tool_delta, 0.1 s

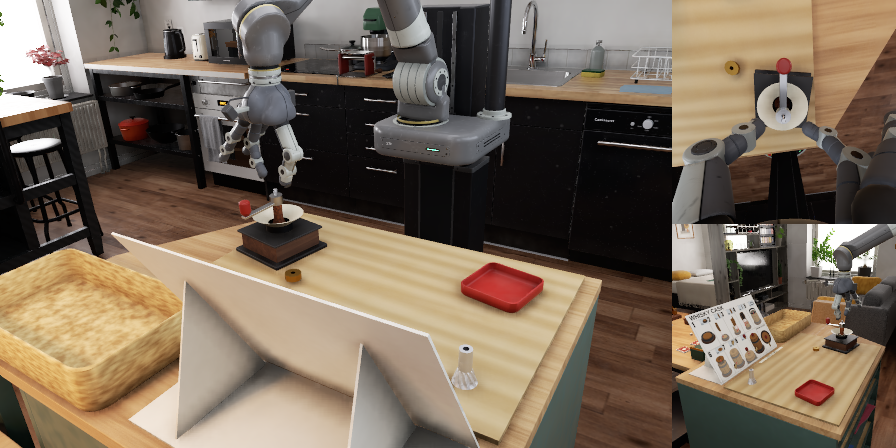R -146 349 1051, -3 100 2, -71 -4 71, 50, tips 0 -38 176, 30 125 157, 0 35 178, -30 124 157. Base. Camera 534, -2 41 91, 100 6 0

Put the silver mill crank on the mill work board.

R499501507499500501501t500499500i500500500m500501500r500500501 B500500500
